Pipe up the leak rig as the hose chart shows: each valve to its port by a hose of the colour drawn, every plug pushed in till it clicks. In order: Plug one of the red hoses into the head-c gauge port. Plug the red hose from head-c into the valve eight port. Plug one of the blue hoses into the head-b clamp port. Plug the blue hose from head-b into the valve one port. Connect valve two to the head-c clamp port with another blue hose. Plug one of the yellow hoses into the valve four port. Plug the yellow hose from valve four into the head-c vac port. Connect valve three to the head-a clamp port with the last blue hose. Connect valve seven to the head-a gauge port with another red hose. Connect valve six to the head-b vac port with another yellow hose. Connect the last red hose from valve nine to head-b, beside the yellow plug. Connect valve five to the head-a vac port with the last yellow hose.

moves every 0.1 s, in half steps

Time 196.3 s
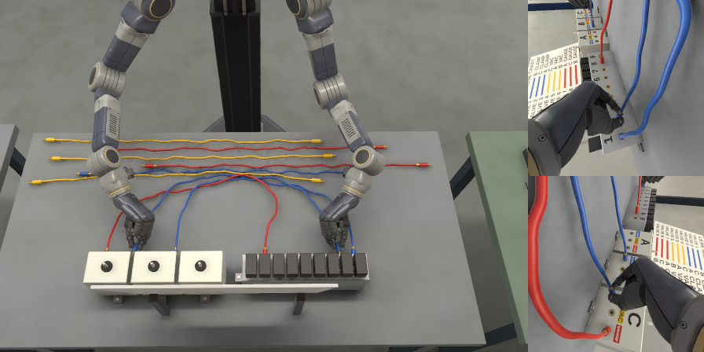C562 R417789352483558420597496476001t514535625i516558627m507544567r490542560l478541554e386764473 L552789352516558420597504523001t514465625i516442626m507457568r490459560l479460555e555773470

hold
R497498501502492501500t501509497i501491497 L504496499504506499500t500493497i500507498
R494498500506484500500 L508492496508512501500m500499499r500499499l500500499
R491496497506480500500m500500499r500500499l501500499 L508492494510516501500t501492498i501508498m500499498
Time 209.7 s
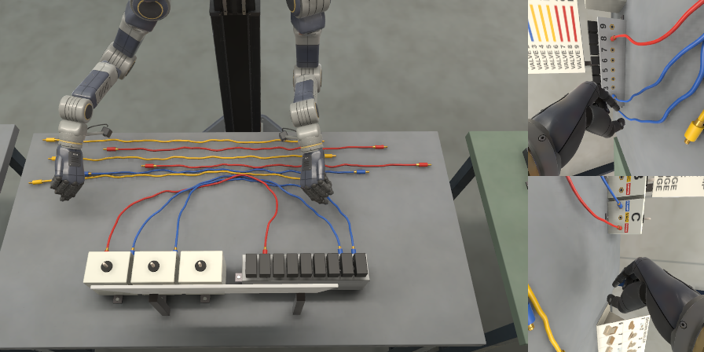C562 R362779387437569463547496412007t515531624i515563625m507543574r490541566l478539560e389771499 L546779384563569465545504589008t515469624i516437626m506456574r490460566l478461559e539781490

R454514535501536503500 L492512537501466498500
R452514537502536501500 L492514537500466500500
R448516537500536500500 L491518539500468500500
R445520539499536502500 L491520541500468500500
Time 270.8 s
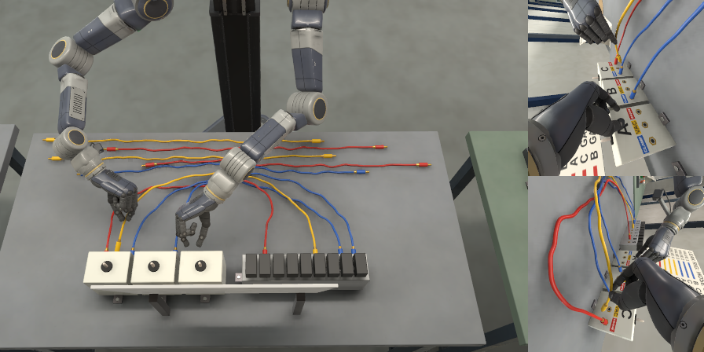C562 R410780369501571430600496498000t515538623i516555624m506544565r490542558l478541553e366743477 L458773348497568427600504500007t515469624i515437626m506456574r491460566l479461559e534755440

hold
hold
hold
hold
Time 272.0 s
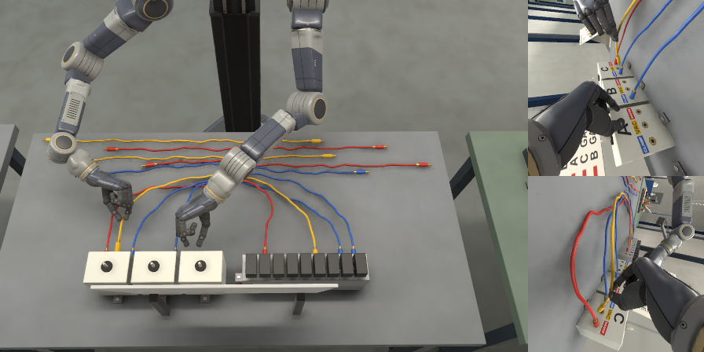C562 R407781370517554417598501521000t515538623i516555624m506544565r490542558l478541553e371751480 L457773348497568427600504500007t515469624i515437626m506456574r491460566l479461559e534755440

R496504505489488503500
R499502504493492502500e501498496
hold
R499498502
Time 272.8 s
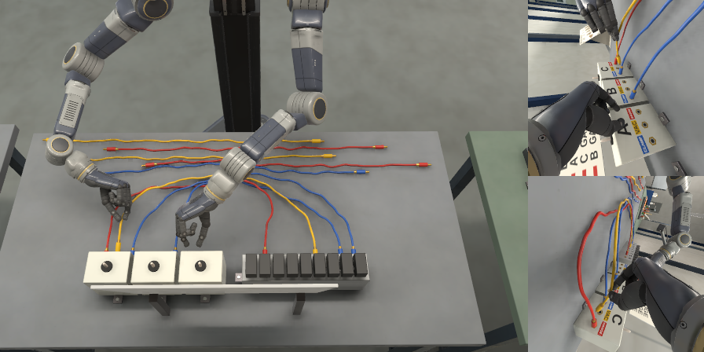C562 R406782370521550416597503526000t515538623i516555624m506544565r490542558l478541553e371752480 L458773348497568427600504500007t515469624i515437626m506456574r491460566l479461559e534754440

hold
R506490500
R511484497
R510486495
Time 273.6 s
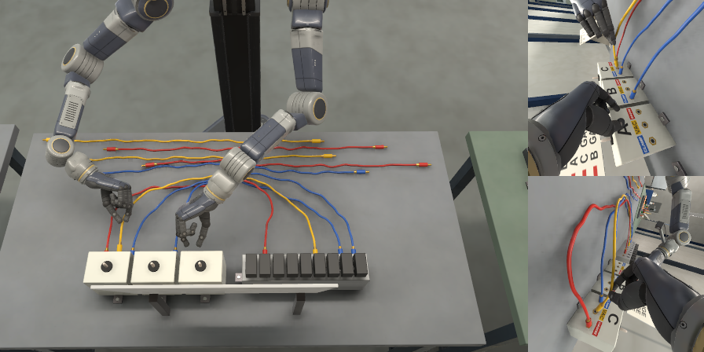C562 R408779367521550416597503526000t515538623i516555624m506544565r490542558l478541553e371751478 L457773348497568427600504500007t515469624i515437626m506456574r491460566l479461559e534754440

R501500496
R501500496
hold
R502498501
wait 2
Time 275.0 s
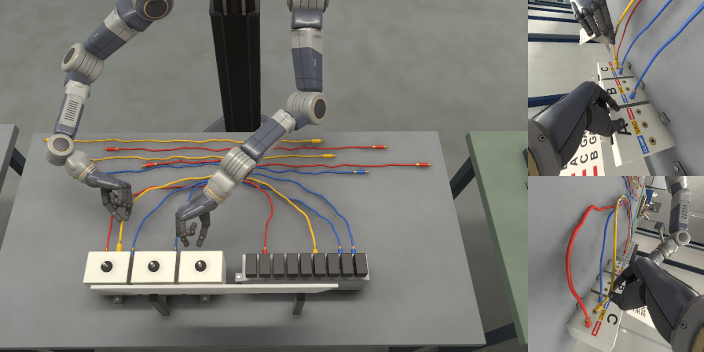C562 R408779368521550416597503526000t515538623i516555624m506544565r490542558l478541553e371751478 L457773348497568427600504500007t515469624i515437626m506456574r491460566l479461559e534754440

hold
hold
hold
hold
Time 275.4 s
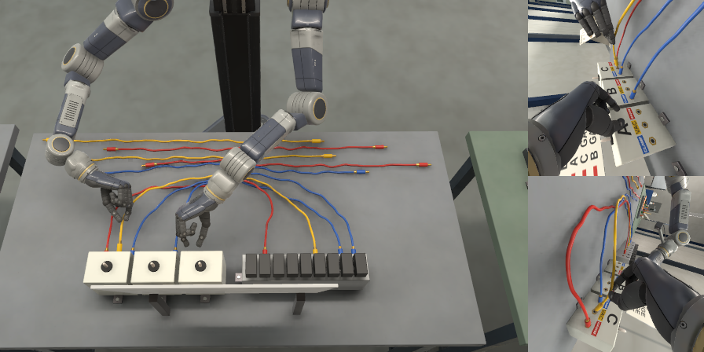C562 R408779368521550416597503526000t515538623i516555624m506544565r490542558l478541553e371751478 L458773348497568427600504500007t515469624i515437626m506456574r491460566l479461559e534754440

R503496499
R503496497
R504498495
R502498494
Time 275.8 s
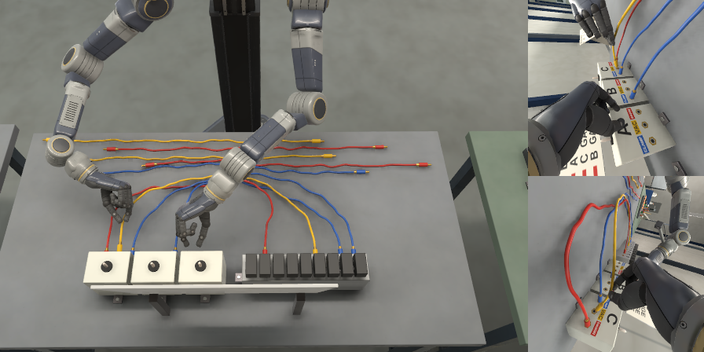C562 R409779367521550416597503526000t515538623i516555624m506544565r490542558l478541553e372751477 L458773348497568427600504500007t515469624i515437626m506456574r491460566l479461559e534754440

R501498496
hold
R502498501
hold
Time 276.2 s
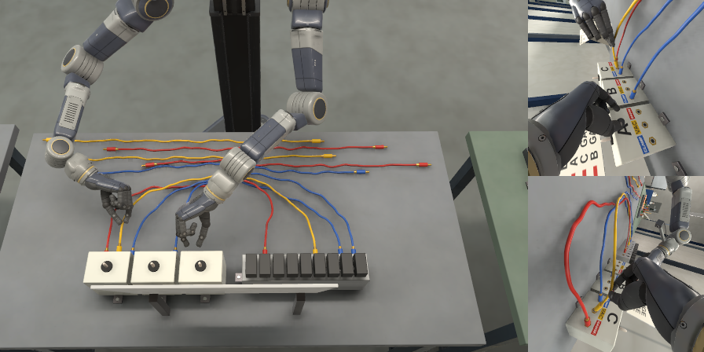C562 R408779366521550416597503526000t515538623i516555624m506544565r490542558l478541553e372751476 L457773348497568427600504500007t515469624i515437626m506456574r491460566l479461559e534754440

hold
R501504503
R499510502e499498497
R499516504
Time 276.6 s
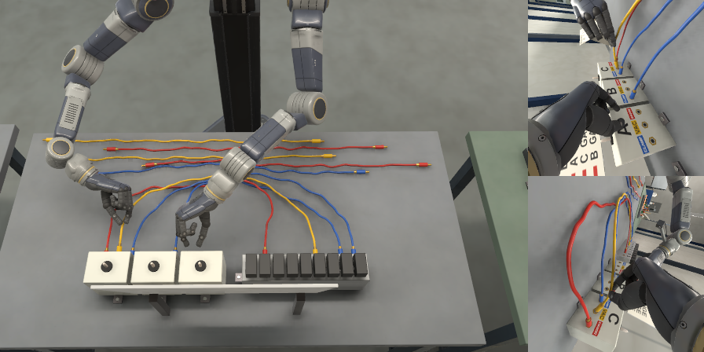C562 R408780366521550416597503526000t515538623i516555624m506544565r490542558l478541553e372751477 L458773348497568427600504500007t515469624i515437626m506456574r491460566l479461559e534755440

R497516503
R499518504i501495499
R499516504t501506498i501494498m500500499r500501499l500500499
R499516504t501507498i501493498
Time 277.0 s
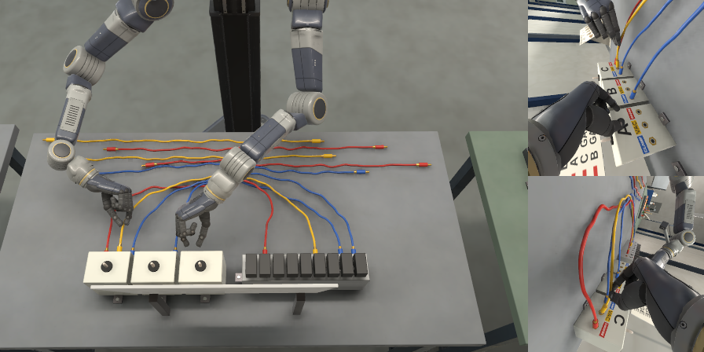C562 R407784367521550416597503526000t515538623i517554625m506544565r490542558l478541553e373752477 L457773348497568427600504500007t515469624i515437626m506456574r491460566l479461559e534755440

R497514501t501509498i501491497m500500498r500501498
Rt501504499i501496499l500500499
R502500501t501505499i501495499
Rt501506498i501493498
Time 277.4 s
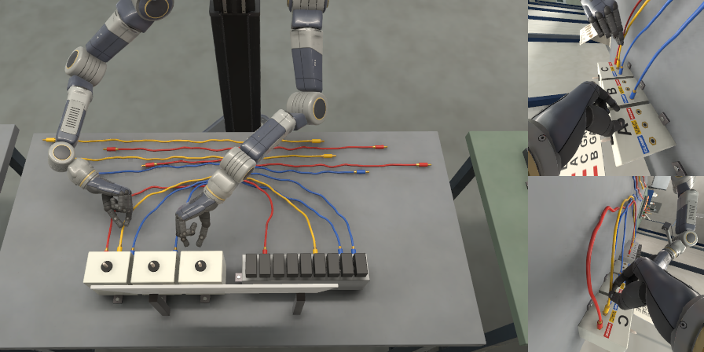C562 R407786367521550416597503526000t515539624i517554625m506545563r490543556l478541551e373753477 L457773348497568427600504500007t515469624i515437626m506456574r491460566l479461559e534755440

Rt501508497i501491497
Rt501510497i502490496
Rt501512496i502488495
R502500501t501513496m500501500
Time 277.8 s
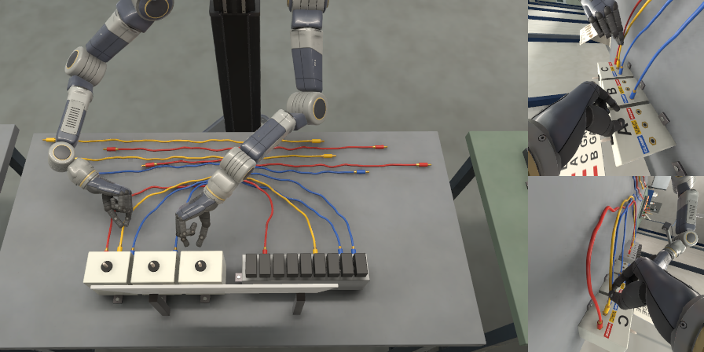C562 R407786367521550416597503526000t515539624i517553625m506544563r490543556l478541551e373753477 L458773348497568427600504500007t515469624i515437626m506456574r491460566l479461559e534755440

R501502498t501510496i502490496
Rt501511496i502489496
R501500498t501512495i502488495
R501498496t501512496
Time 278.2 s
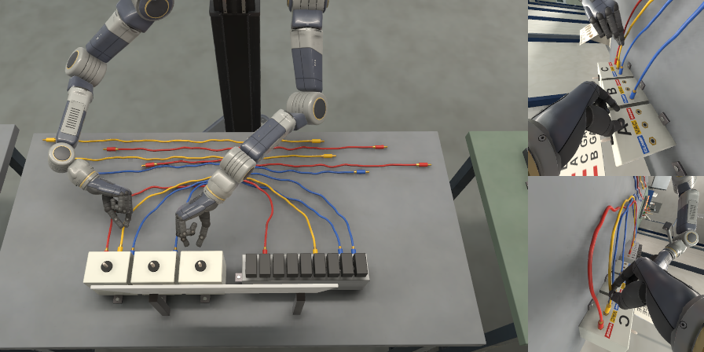C562 R407787367521550416597503526000t515540623i517553625m506545563r490543556l478541551e373753477 L457773348497568427600504500007t515469624i515437626m506456574r491460566l479461559e534755440

R501498496
hold
hold
R502498501
R501496503t501506497i501494497m500500502r500499502l501500501
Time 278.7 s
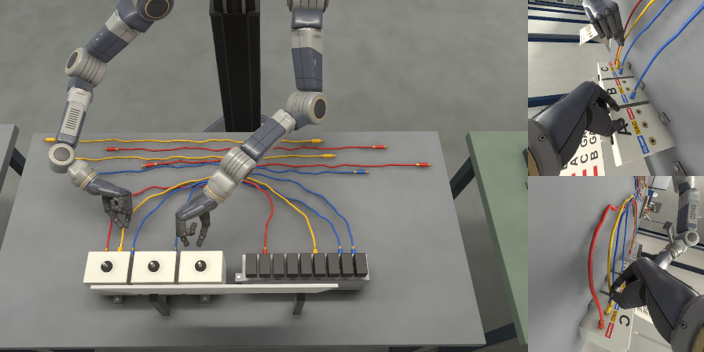C562 R407787366521550416597503526000t515540623i517553625m506545563r490543556l478541551e374753476 L457773348497568427600504500007t515469624i515437626m506456574r491460566l479461559e534755440

R501490498502502501500t501497500i500503500m500499504r500498506l501498505
R501484490504504499500t501490501i499510501m500499506r500498505
R503480478511512499500t500489502i499510501m500499508r500499507l501498506
R504480470518518497500l500499504e489468469
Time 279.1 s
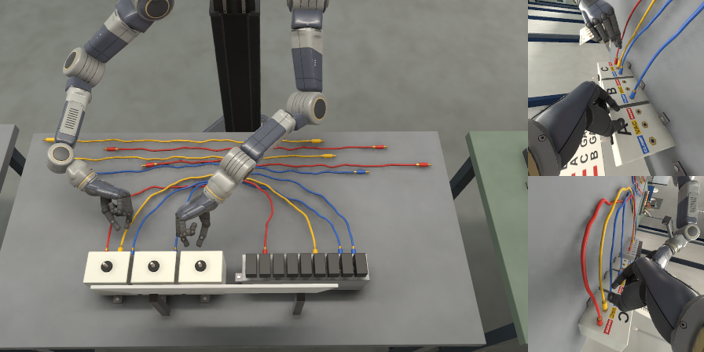C562 R406785364519552417597502523001t515535624i516559625m506544568r490541561l479539556e373751474 L458773348497568427600504500007t515469624i515437626m506456574r491460566l479461559e534755440

R505484466522522497500m500499504r500499503l500500503
R505492466522522497500t500499500m500500502r500500502
R504498461522522497500
R503500459520520496500m500500501
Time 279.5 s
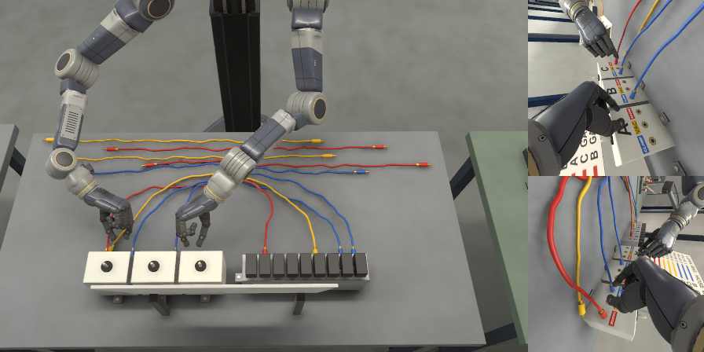C562 R407783357508565424600497508009t515530625i516564626m506544574r490540566l479539559e372744466 L458773348497568427600504500007t515469624i515437626m506456574r491460566l479461559e534754440

R504508461511512499500
R504516470
R502516482500502500500
R501512492
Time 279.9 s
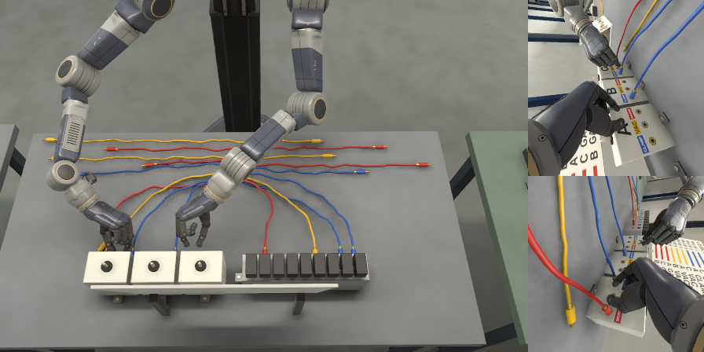C562 R407786348503570429600496500009t515530625i516564626m506544574r490541566l479539560e375742458 L458773348497568427600504500007t515469624i515437626m506456574r491460566l479461559e534755440

R500506500
R503500503
hold
hold
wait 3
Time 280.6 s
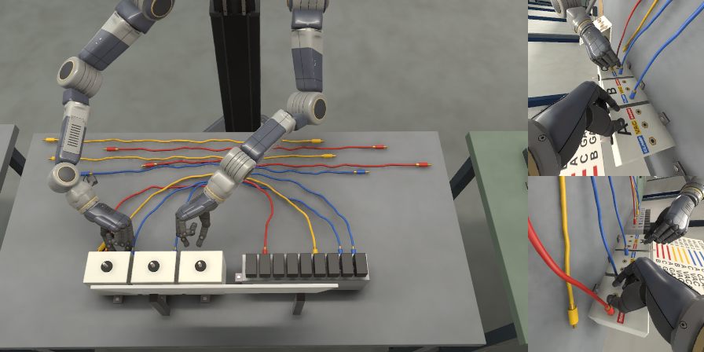C562 R407788348502570429600496499009t515530625i516564626m506544574r490541566l479539560e376743458 L458773348497568427600504500007t515469624i515437626m506456574r491460566l479461559e534755440

hold
R504496501
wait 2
R501498503
R501494504t500501500i500499500
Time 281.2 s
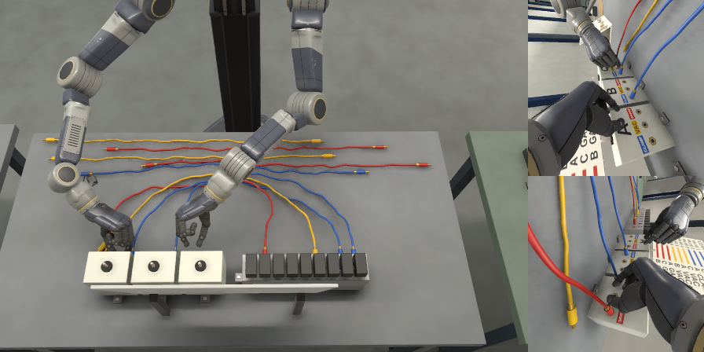C562 R407787348502570429600496499009t515530625i516564626m506544574r490541566l479539560e376743458 L458773348497568427600504500007t515469624i515437626m506456574r491460566l479461559e534755440

R501488509e492492504
R502478520500504500500e482490517
R503468535502512501500e471492537
R506472546504522499500e465492549
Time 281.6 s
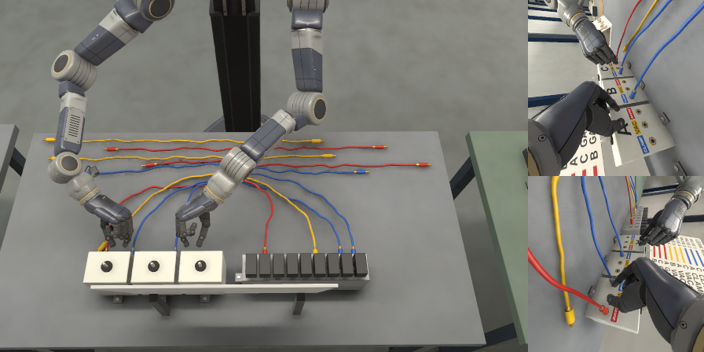C562 R407782353498571429600496493007t515531625i516563626m506544574r490541566l479539560e372741463 L457773348497568427600504500007t515469624i515437626m506456574r491460566l479461559e534754440

R506486551504528499500e466490552
R509498549504532499500e470484547
R508502545505534497500e471472537
R509502543505534497500
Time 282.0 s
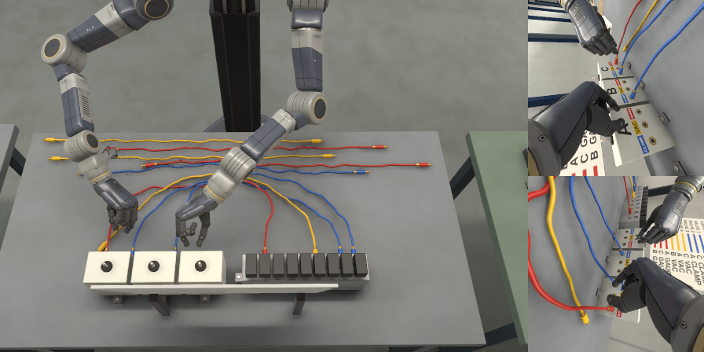C562 R407782363482573435595496469007t515531625i516563626m506544574r490541566l479539560e364737473 L458773348497568427600504500007t515469624i515437626m506456574r491460566l479461559e534754440

R508502545505532497500
R509508547505532497500
R508520547505532497500
R503530535503526497500e517556531
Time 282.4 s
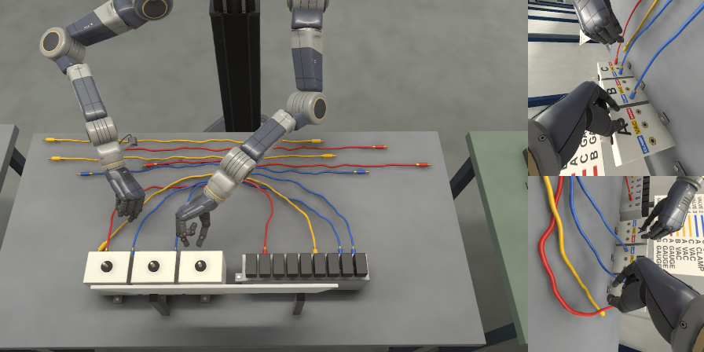C562 R408786373469576443585495448007t515531625i516563626m506544574r490541566l479539560e362737480 L458773348497568427600504500007t515469624i515437626m506456574r491460566l479461559e534754440

R497544520
R492550510502504501500
R490548505
R492538504
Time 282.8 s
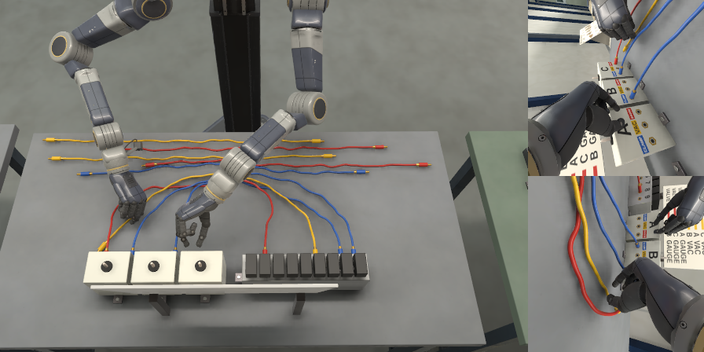C562 R406796375467577445583496445007t515531625i516563626m506544574r490541566l479539560e365744484 L457773348497568427600504500007t515469624i515437626m506456574r491460566l479461559e534754440

R497524503
R501510503
hold
R499506502
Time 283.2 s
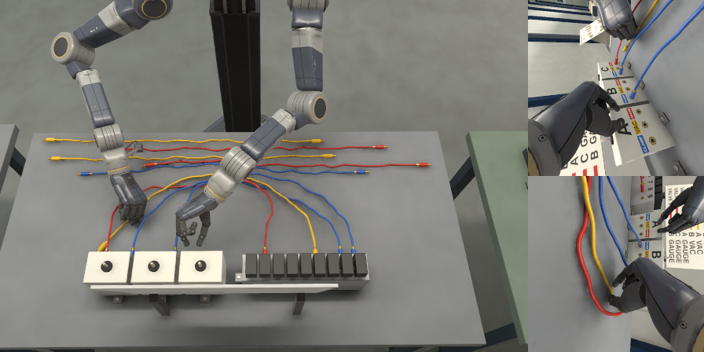C562 R406798375467576444583495445007t513531624i515563626m506544574r490541566l479539560e365745484 L458772348497568427600504500007t515469624i515437626m506456574r491460566l479461559e534754440

Rt503499500i500499500
Rt504499500
Rt503505500i501494500
Rt502504500
Rt502505500i501493500
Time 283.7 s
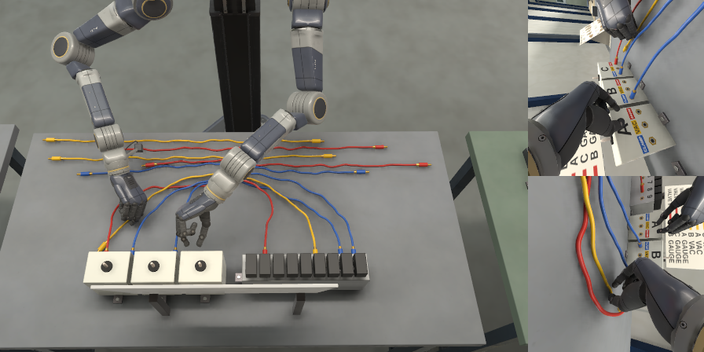C562 R406798375467576444583495445003t513534624i515561626m506544574r490541566l479539560e365745484 L458773348497568427600504500007t515469624i515437626m506456574r491460566l479461559e534754440

Rt502505500i501492499
Ri501491499
Rt501504500i501490498
Rt501505500i501490498
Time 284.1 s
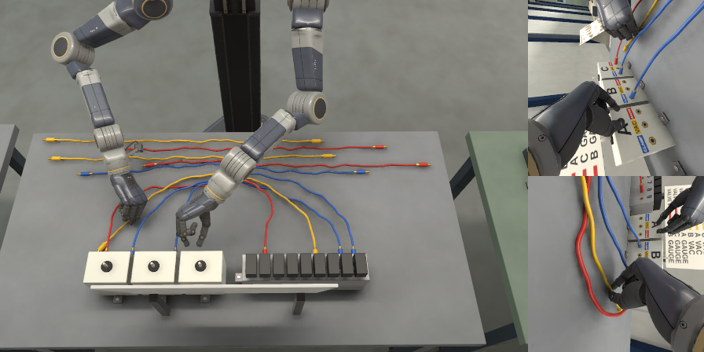C562 R407798375468576444583495445000t514538624i516557627m506544574r490541566l479539560e365745484 L458772348497568427600504500007t515469624i515437626m506456574r491460566l479461559e534754440

Ri501490498
Rt501505500
Rt501507500i501495499
Rt502506498i502492498
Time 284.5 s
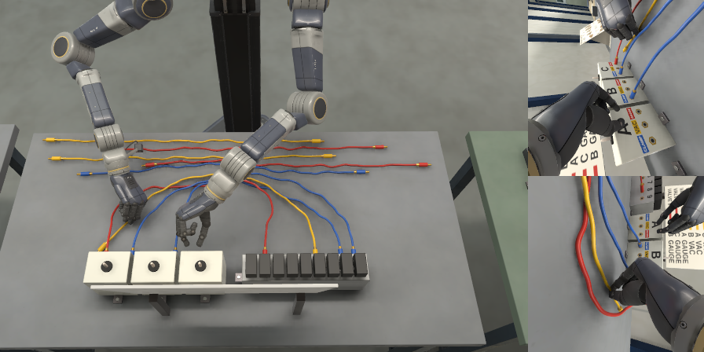C562 R407798375467576444583495445000t514540625i516554626m506544574r490541566l479539560e365745484 L458772348497568427600504500007t515469624i515437626m506456574r491460566l479461559e534754440

R502506507t502511496i502486495m500500497r500500497l500500498
R510504514502498501500t503516493i504479492l501500497
R521498532502494501500m500500497r500500497
R535488552502490501500m500500497r500500497l501501497
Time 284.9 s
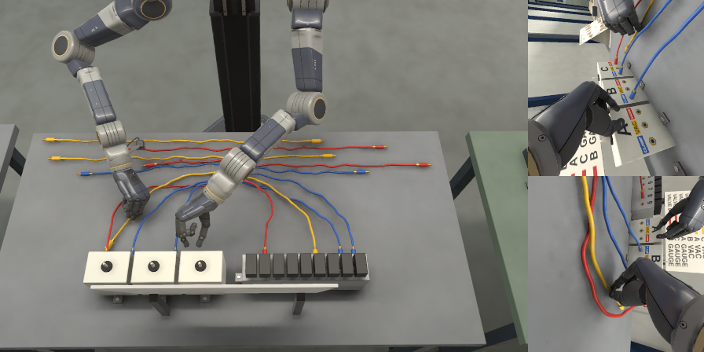C562 R409797379469576444585496447000t514540625i516553626m506544571r490540563l479539557e365745486 L457773348497568427600504500007t515469624i515437626m506456574r491460566l479461559e534754440

R539474561500488500500m500500497r500500497
R539462561500486500500t502512496i503486495m500500497r500500497l500500498
R530452554500490500500t502514495i503484494m500500497r500500497l500500498
R520444542t502515494i503483493m500500497l500500498
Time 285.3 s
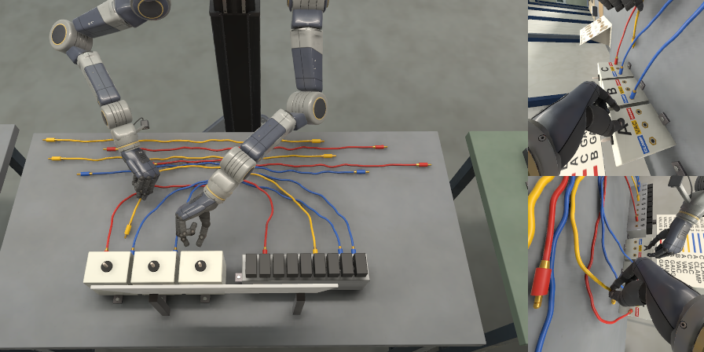C562 R416789391473576441589495454000t515540625i517553626m506544567r490540559l479540554e363743495 L458773348497568427600504500007t515469624i515437626m506456574r491460566l479461559e534754440

R505438529502504501500t502517494i502481493m500500497r500501497l500501498
R489430515502512501500t502515495i503484494m500500497l500501498
R473436499500516500500t501510497i501488496
R454452487500520500500t501507498i497490497m500501499r499501499l500501499
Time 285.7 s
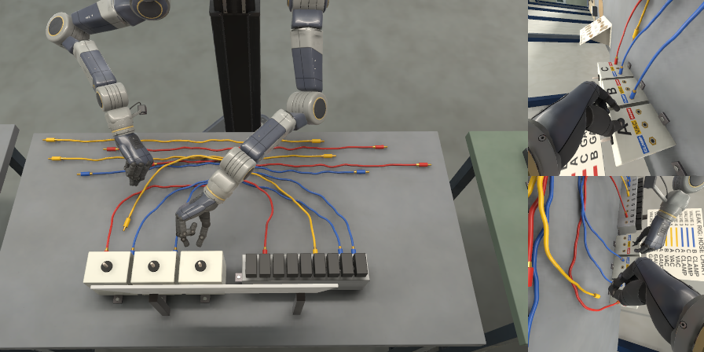C562 R413776393469576443585496448000t513545623i521549625m506544564r490541557l478541552e361740497 L458773348497568427600504500007t515469624i515437626m506456574r491460566l479461559e534754440

R441474476500522500500t503506498i498492497r499502500
R436496470500522500500t505509497i501490496m500501499r500502499
R439516469500522500500t506512496i502488495
R448536472499522502500t505502500i499500500m500499503r500499503l501499503
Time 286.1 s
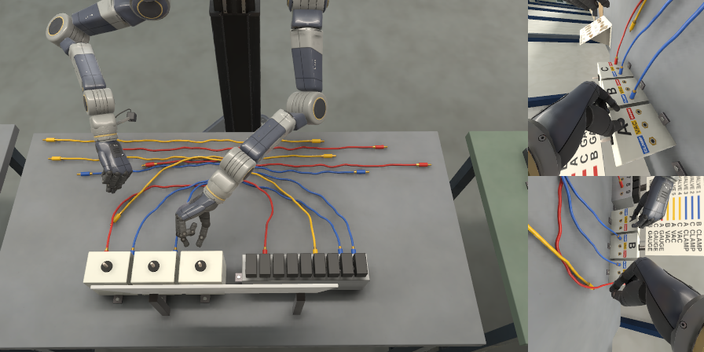C562 R398776386459577450574496433000t510543624i518549625m506545563r490543556l478542551e361740497 L457773348497568427600504500007t515469624i515437626m506456574r491460566l479461559e534754440

R459552478499522502500t506512496i501489496m500499504
R469564485500520500500t506513496i501488495m500500502r500499501l500499501
R478566491498518499500t506511497i502490496l500500499
R483560494497516501500t506507498i501494498r500500499l500500499
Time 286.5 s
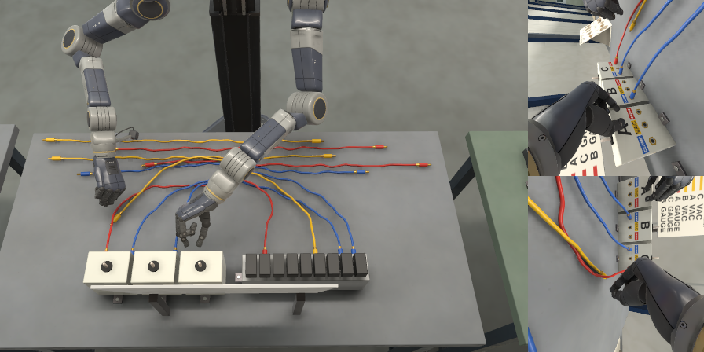C562 R391790383453577456563495423000t509544624i517549625m506545566r490542558l478541553e368751496 L458773348497568427600504500007t515469624i515437626m506456574r491460566l479461559e534754440

R489546496499510502500t507512496i502489496
R494530498500506500500m500500499
R500516500t506505499i501494498
R501506503t506499501i499502501m500499503r500499503l501500503
